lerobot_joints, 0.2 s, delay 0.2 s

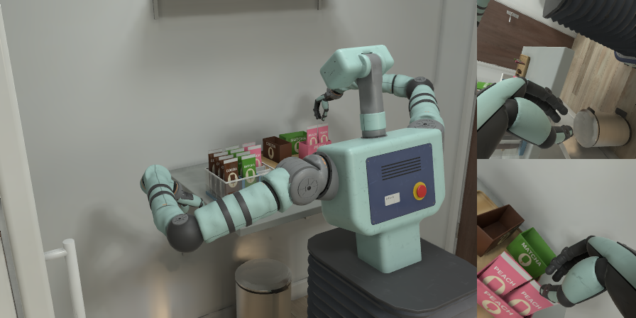R joints 108 72 -88 77 105 -63 48, 683 -311 190, 7 0 -100, 100 4 7, 13, tips 13 27 104, 20 52 105, 5 52 105. L joints 13 73 5 100 145 -96 -69, 433 375 21, 32 -16 -93, 23 97 -8, 13, tips 12 -27 104, 21 -53 105, 5 -52 105. Torso joints 182. Base. Camera -855 918 701, 83 -45 -33, -49 -87 -2
{"right_j1.pos": 108.0, "right_j2.pos": 71.8, "right_j3.pos": -87.7, "right_j4.pos": 76.7, "right_j5.pos": 104.5, "right_j6.pos": -63.5, "right_j7.pos": 48.4, "right_grip.pos": 16, "right_thumb_x.pos": 12.5, "right_thumb_y.pos": 26.6, "right_thumb_z.pos": 104.2, "right_index_x.pos": 19.9, "right_index_y.pos": 52.0, "right_index_z.pos": 105.0, "right_middle_x.pos": 5.3, "right_middle_y.pos": 52.2, "right_middle_z.pos": 105.0, "left_j1.pos": 12.8, "left_j2.pos": 72.9, "left_j3.pos": 4.7, "left_j4.pos": 100.0, "left_j5.pos": 145.5, "left_j6.pos": -96.5, "left_j7.pos": -69.3, "left_grip.pos": 17, "left_thumb_x.pos": 12.2, "left_thumb_y.pos": -26.6, "left_thumb_z.pos": 104.0, "left_index_x.pos": 20.5, "left_index_y.pos": -52.5, "left_index_z.pos": 104.9, "left_middle_x.pos": 5.3, "left_middle_y.pos": -52.5, "left_middle_z.pos": 104.8, "t1.pos": 182.2, "forward.pos": 0.0, "left.pos": 0.0, "turn_left.pos": 0.0}

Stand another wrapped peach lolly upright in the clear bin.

{"right_j1.pos": 106.5, "right_j2.pos": 72.1, "right_j3.pos": -87.8, "right_j4.pos": 74.4, "right_j5.pos": 105.1, "right_j6.pos": -61.5, "right_j7.pos": 44.6, "right_grip.pos": 16, "right_thumb_x.pos": 12.1, "right_thumb_y.pos": 26.6, "right_thumb_z.pos": 104.3, "right_index_x.pos": 19.9, "right_index_y.pos": 51.3, "right_index_z.pos": 105.0, "right_middle_x.pos": 5.3, "right_middle_y.pos": 52.3, "right_middle_z.pos": 105.0, "left_j1.pos": 12.8, "left_j2.pos": 72.9, "left_j3.pos": 4.7, "left_j4.pos": 100.0, "left_j5.pos": 145.5, "left_j6.pos": -96.5, "left_j7.pos": -69.3, "left_grip.pos": 17, "left_thumb_x.pos": 12.2, "left_thumb_y.pos": -26.5, "left_thumb_z.pos": 104.0, "left_index_x.pos": 20.5, "left_index_y.pos": -52.6, "left_index_z.pos": 104.9, "left_middle_x.pos": 5.3, "left_middle_y.pos": -52.7, "left_middle_z.pos": 104.9, "t1.pos": 182.2, "forward.pos": 0.0, "left.pos": 0.0, "turn_left.pos": 0.0}
